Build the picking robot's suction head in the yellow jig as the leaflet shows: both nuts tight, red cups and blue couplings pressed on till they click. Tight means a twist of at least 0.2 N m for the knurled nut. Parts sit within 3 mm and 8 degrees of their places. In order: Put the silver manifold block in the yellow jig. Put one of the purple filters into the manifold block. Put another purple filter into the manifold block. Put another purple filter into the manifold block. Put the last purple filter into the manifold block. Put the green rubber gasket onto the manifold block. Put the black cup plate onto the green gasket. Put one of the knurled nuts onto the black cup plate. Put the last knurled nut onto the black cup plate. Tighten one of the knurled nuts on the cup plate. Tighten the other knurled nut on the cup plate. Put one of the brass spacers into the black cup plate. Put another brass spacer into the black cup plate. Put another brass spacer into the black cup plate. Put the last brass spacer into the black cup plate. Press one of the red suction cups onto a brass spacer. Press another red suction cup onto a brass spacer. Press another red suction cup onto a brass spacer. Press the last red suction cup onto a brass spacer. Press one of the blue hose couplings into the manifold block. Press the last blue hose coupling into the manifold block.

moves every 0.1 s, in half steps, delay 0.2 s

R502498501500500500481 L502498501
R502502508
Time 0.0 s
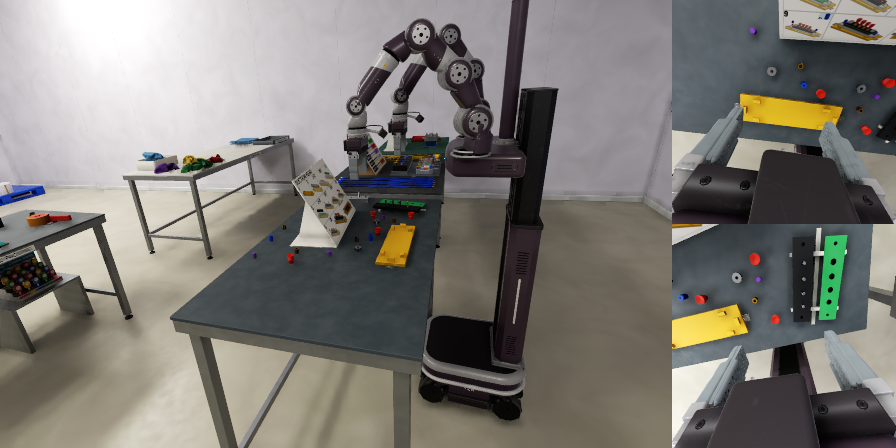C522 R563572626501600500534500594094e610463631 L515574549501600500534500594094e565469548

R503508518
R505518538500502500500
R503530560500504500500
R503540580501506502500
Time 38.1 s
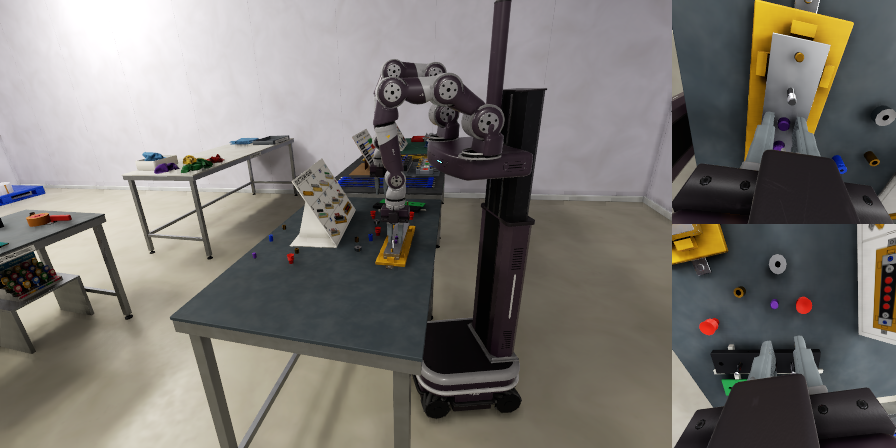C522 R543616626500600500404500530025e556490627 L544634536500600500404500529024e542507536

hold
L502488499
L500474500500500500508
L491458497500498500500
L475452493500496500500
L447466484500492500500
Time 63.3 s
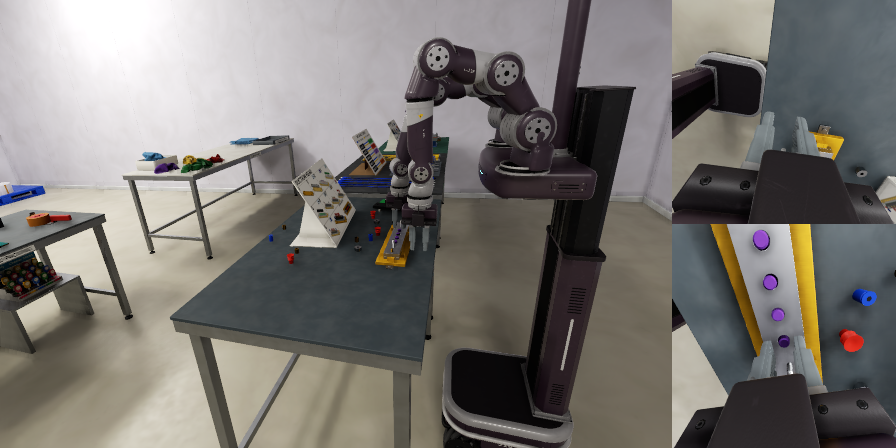C522 R552628563500600500405500532030e582505566 L554616482501600500404501529025e561489482

R517494578499536498500
R518498582500538500500
R518500582502538499500
R518498580502538499500
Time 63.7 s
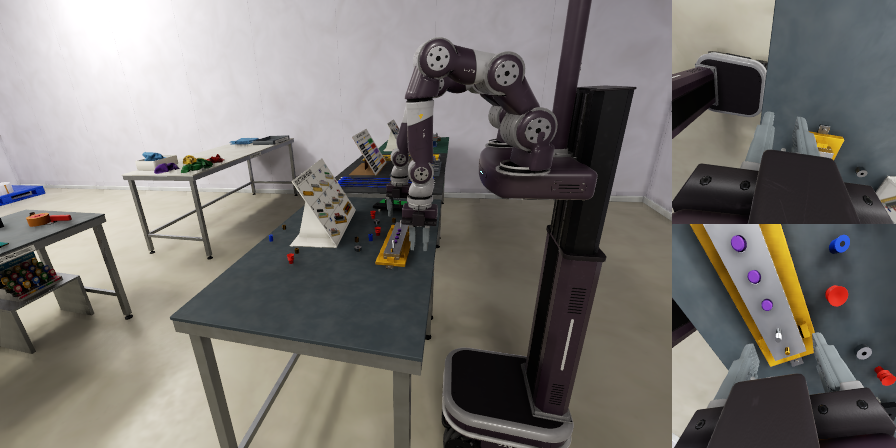C522 R555624577500600499415500553067e584503577 L554616482501600500404501529025e561489482

R518498580502538499500
R518498582502538499500
R516498583502538499500
R516498581502538501500
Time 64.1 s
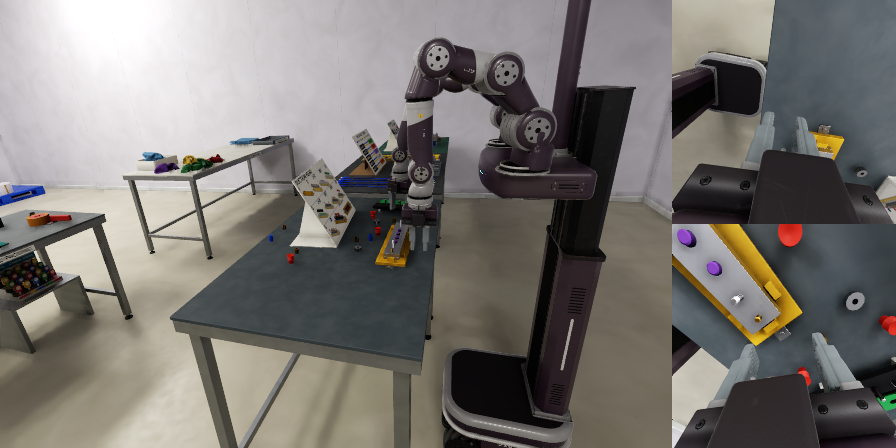C522 R558624594500600499433501574067e586503589 L554616482501600500404501529025e561489482

R518500580502538499500
R519500580500538500500
R518498580500536500500
R518498582502536499500
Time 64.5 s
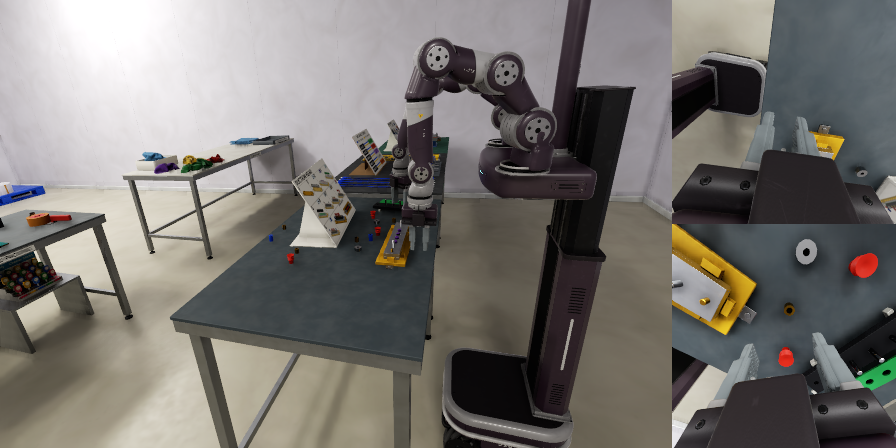C522 R562624611500600499456501590067e590504600 L554616482501600500404501529025e561489482

R518498582502538499500
R517498578502538499500
R515498579502538499500
R517498578502538499500
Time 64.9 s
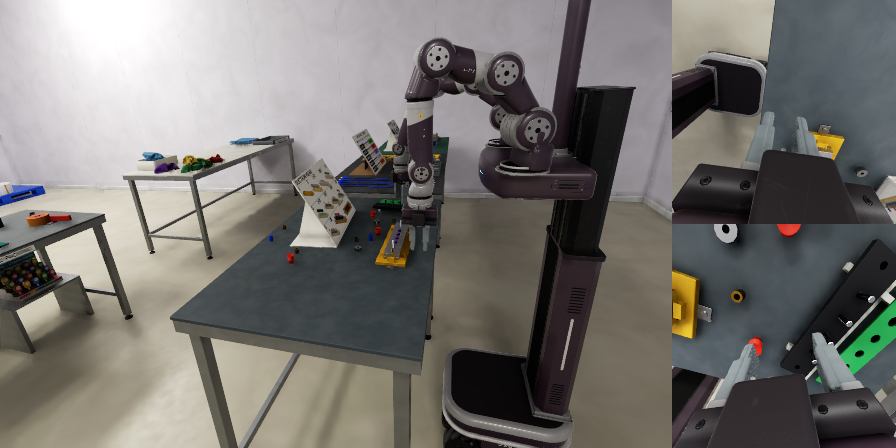C522 R565624628500600499482501598067e594506610 L554616482501600500404501529025e561489482

R518498580502538501500
R518498580502536501500
R517498578502536499500
R515502573502538499500
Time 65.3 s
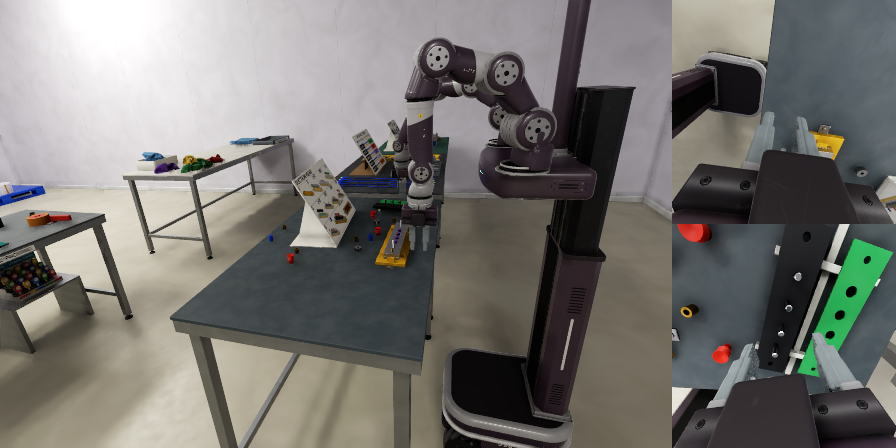C522 R568624645500600500510500599067e598510620 L554616482501600500404501529025e561489482

R514516561502538499500
R511530543500536500500
R506532521500526500500
R504528507502518501500
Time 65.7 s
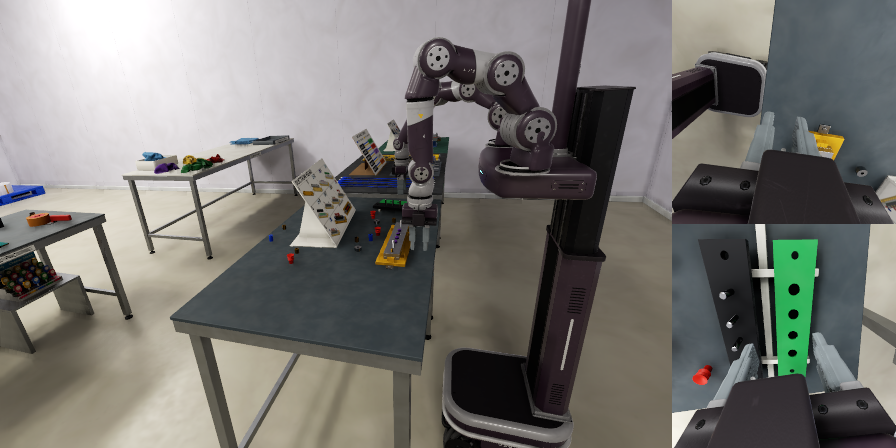C522 R571626659500600500536500593067e601517626 L554616482501600500404501529025e561489482

R500514500
hold
R501498498500500500500
hold
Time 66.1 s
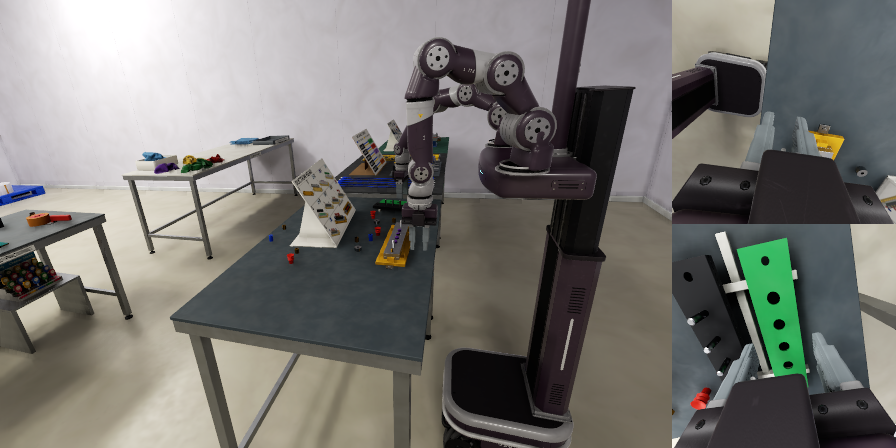C522 R571631662500600500547500588067e601521627 L554616483501600500404501529025e561489482

hold
hold
R499504498
R499514496
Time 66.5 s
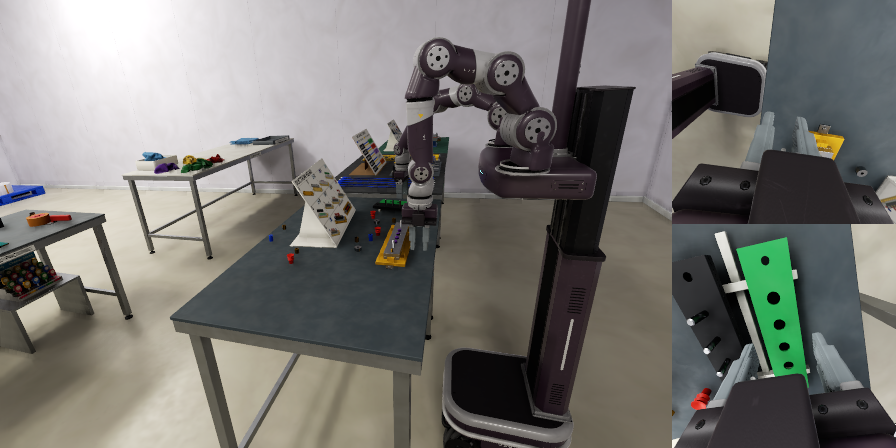C522 R571631662500600500547500588067e601521627 L554616483501600500404501529025e561489482

R501528496
R503538495
R501532498
R501522496
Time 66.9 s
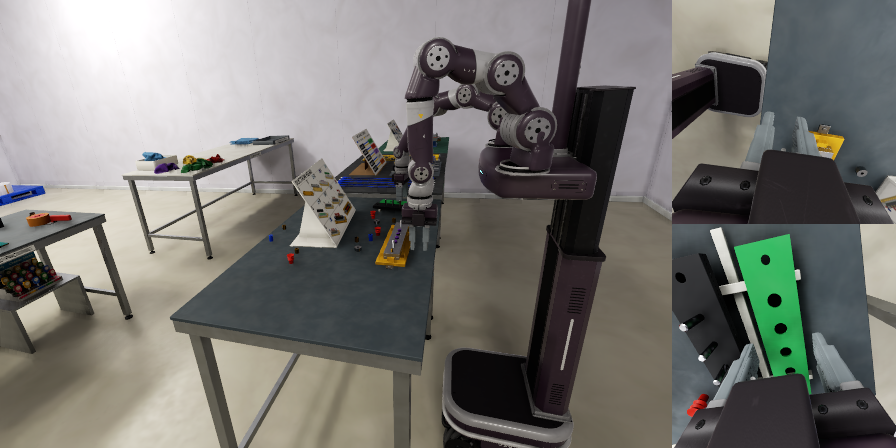C522 R571637661500600500547500588067e600526628 L554616482501600500404501529025e561489482

R501508498
hold
hold
R501498498500500500460
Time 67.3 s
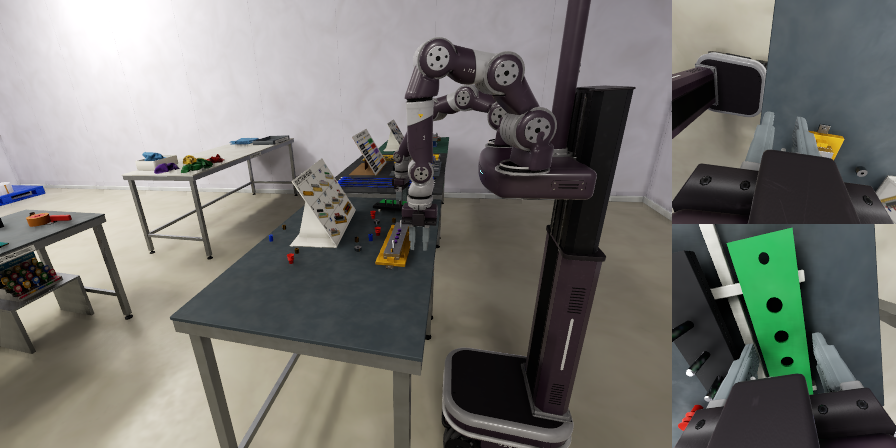C522 R571640661500600500547500588067e600528628 L554616482501600500404501529025e561489482

R501498498500500500460
R501498498500500500460
R501498498500500500490
R502498499500500500490
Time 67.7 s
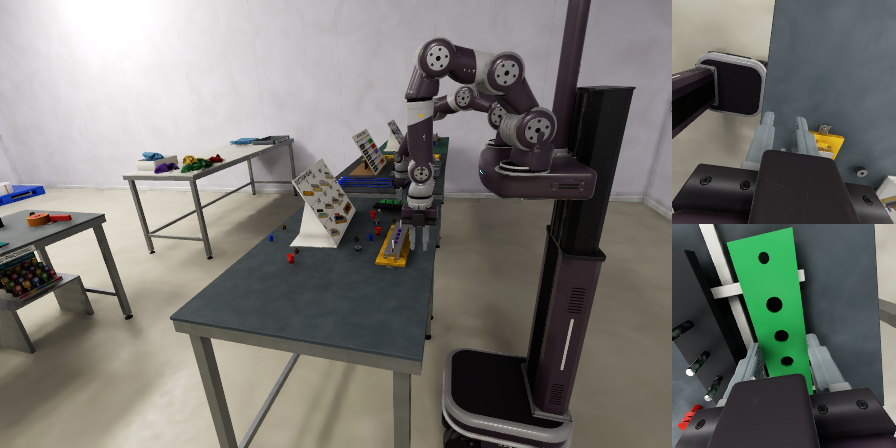C522 R571640661500600500547500588053e600528628 L554616482501600500404501529025e561489482

R502498499500500500490
hold
hold
hold
R501498498
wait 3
R501486498
R501468498
R501442496
R500428485500504500500
R492438461500512500500
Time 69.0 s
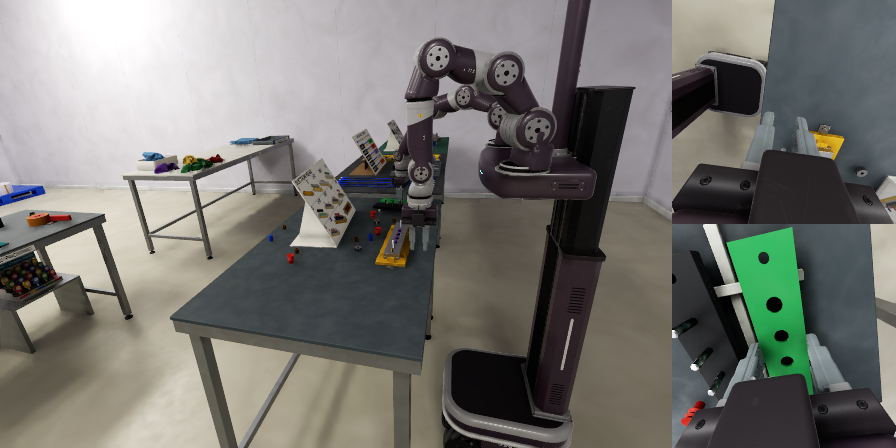C522 R571636661500600500547500588053e600522627 L554616483501600500404501529025e561489482

R488458431500522500500
R481476408500530500500
R478488392498536499500
R477494386498538499500
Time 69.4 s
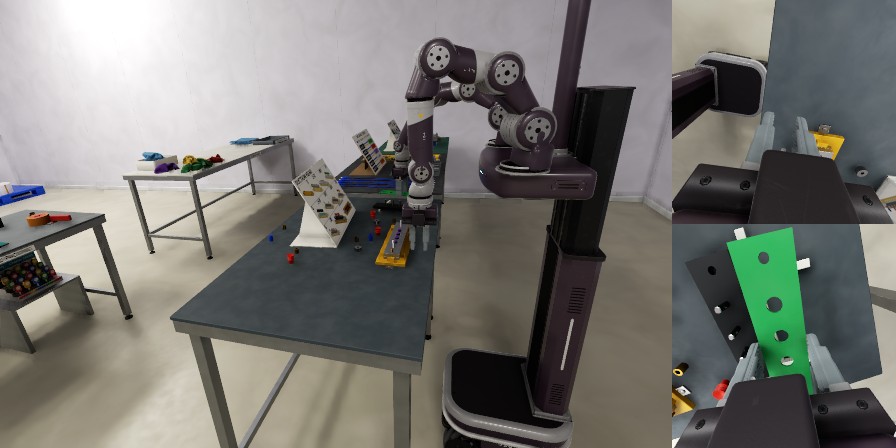C522 R569625651500600501557499582053e598510619 L554616483501600500404501529025e561489482

R478494383498538501500
R479494385498538501500
R479492385498540501500
R478494383498540501500
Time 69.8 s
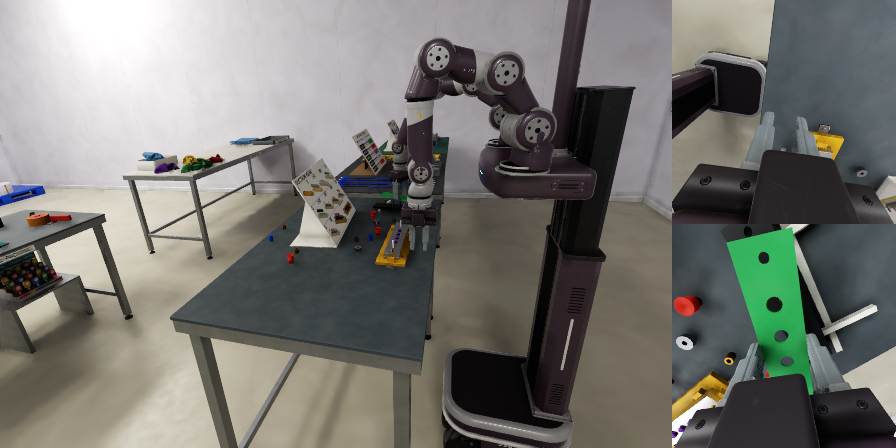C522 R564624627500600501577499564053e592505606 L554616482501600500404501529025e561489482

R479494385498538501500
R477494386498538501500
R476494384498538501500
R478494383498538501500
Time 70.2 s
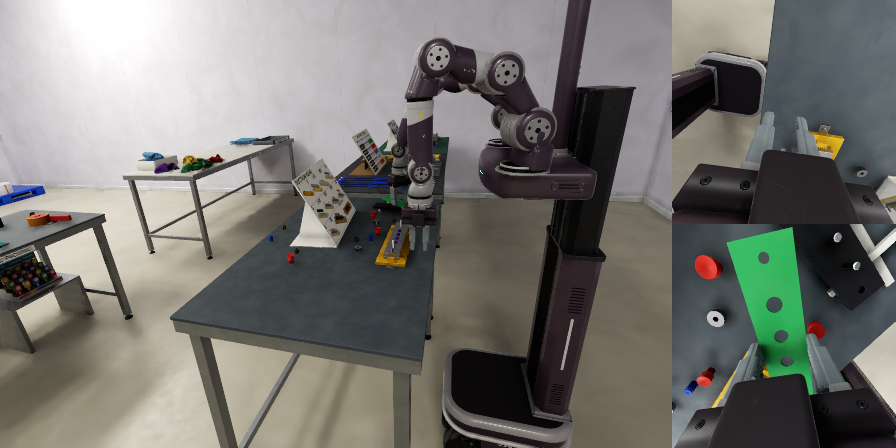C522 R559623604501600501592499540053e587502591 L554616482501600500404501529025e561489482

R478494383499538502500
R479494385497538503500
R478494383496538501500
R479494385498538501500
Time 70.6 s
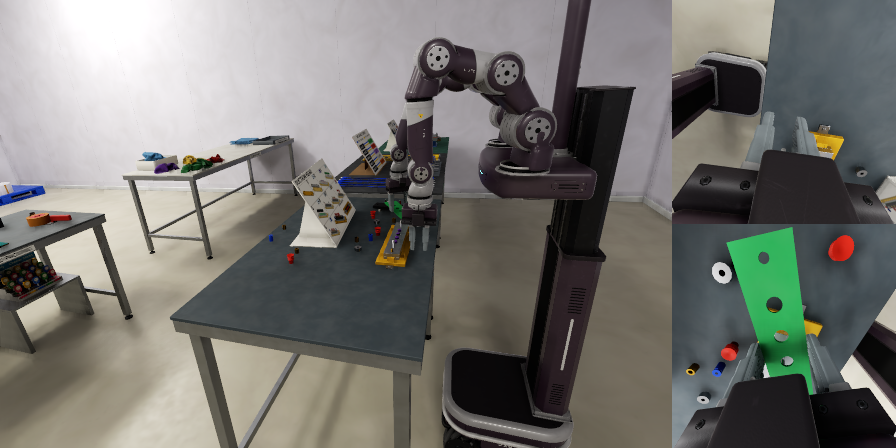C522 R554622580501600501599499513053e584501574 L554616482501600500404501529025e561489482

R478494390498538501500
R482500405498534501500
R487510427498530501500
R493520456498522501500
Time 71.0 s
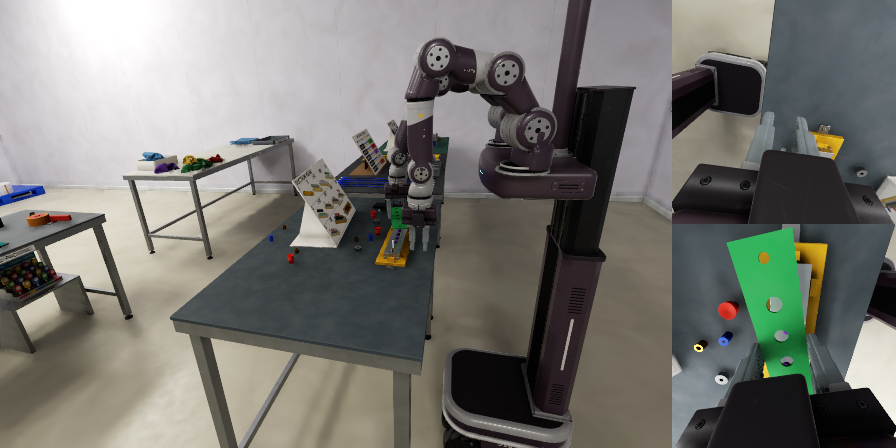C522 R550621556501600501599499485053e583503560 L554616482501600500404501529025e561489482

R497524482498516501500
R499516496
hold
hold
